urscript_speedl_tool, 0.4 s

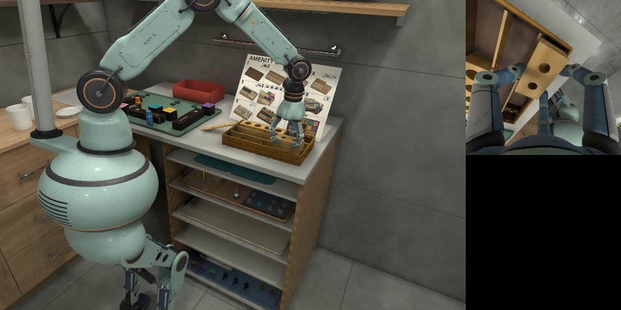R 200 484 960, -1 100 0, -48 -1 -87, 57, tips 0 -40 147, 30 18 146, -30 18 146. Base. Camera 1390, 1 50 87, 100 -2 0

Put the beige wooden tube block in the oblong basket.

speedl(in_tool([-0.008, 0.000, 0.022, 0.00, 0.00, 0.00]), a=5)
rq_move(179)
set_thumb([0.000, 0.000, 0.000])
set_index([0.000, 0.000, 0.000])
set_middle([0.000, 0.000, 0.000])
set_base([0.000, 0.000, 0.000])
